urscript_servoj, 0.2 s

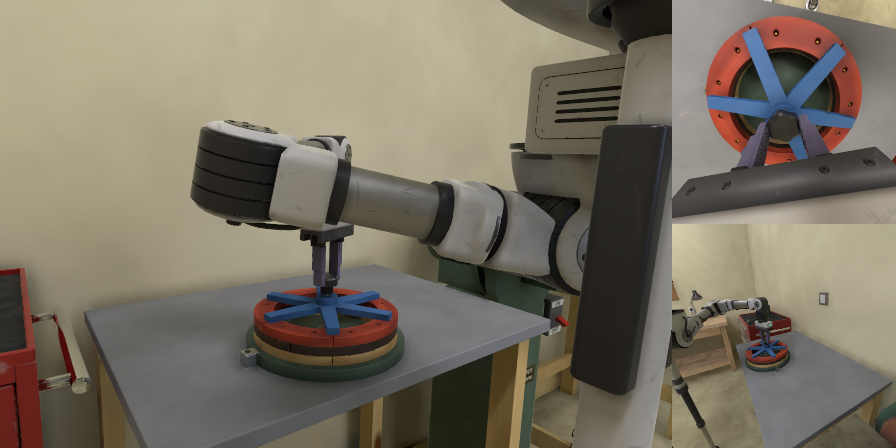R joints -67 100 82 121 77 92 -77, 645 41 130, 0 0 -100, -39 92 0, 41. Torso joints 644. Base. Camera -7 499 351, 80 -58 -15, -59 -81 3
servoj([-1.1773, 1.7512, 1.4236, 2.1077, 1.3407, 1.6038, -1.3458])
rq_move(159)
set_torso([0.644])
set_base([0.000, 0.000, 0.0000])

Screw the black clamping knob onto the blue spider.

servoj([-1.1639, 1.7096, 1.4018, 2.1043, 1.3650, 1.6444, -0.8203])
rq_move(182)
